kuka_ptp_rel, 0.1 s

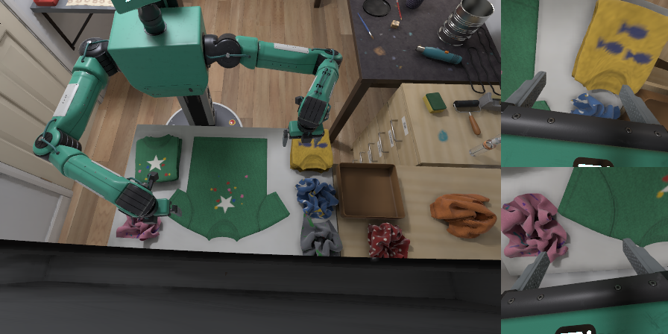R joints 92 11 -80 70 -92 101 -121, 676 -9 134, 0 0 -100, 0 100 0, 110. L joints 30 81 -9 114 91 -113 28, 435 505 145, 0 0 -100, 0 100 0, 110. Torso joints 480. Base. Camera 854 296 970, -37 1 -93, 6 100 -1

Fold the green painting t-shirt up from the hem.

R: PTP_REL {A1 -0.02, A2 0.09, A3 0.02, A4 0.06, A5 0.01, A6 -0.02, A7 -0.03}
L: PTP_REL {A1 0.97, A2 -0.74, A3 -0.50, A4 0.23, A5 -0.26, A6 -0.72, A7 0.56}
SET_base({forward 0.0, left 1.7, turn_left 0.01})
